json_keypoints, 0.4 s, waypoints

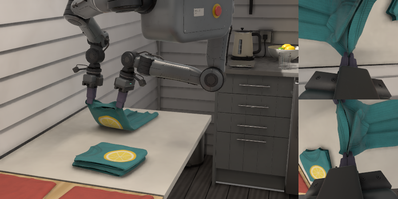R 390 -23 153, 16 20 -97, 35 -93 -13, 5. L 538 27 153, 4 15 -99, -34 93 12, 6. Base. Camera -931 1085 647, 69 -67 -26, -70 -71 -1
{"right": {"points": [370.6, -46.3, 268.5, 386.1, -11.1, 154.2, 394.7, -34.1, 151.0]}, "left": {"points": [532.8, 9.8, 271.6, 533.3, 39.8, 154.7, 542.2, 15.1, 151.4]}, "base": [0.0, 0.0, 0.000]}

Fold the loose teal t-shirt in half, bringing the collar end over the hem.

{"right": {"points": [374.9, -67.1, 279.1, 392.1, -31.3, 165.4, 399.2, -49.7, 162.4]}, "left": {"points": [538.6, -11.2, 282.2, 539.2, 21.7, 166.1, 547.7, -1.7, 162.2]}, "base": [0.1, -0.2, 0.000]}
